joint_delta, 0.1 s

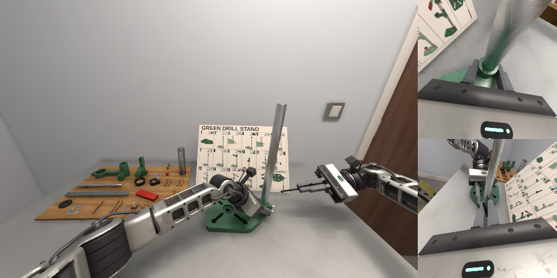R joints 57 65 -59 59 -27 89 -122, 481 -350 130, 13 96 -26, 91 -2 41, 4. L joints 64 -6 -73 62 -105 43 -22, 499 -234 41, 17 -77 -61, -98 -21 0, 38. Torso joints 355. Base. Head -5 21. Camera 133 -8 448, 93 -8 -36, -8 -100 0

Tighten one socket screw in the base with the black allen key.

R500502500504500498501496 L489521520526519484485463 B500500500 E500500
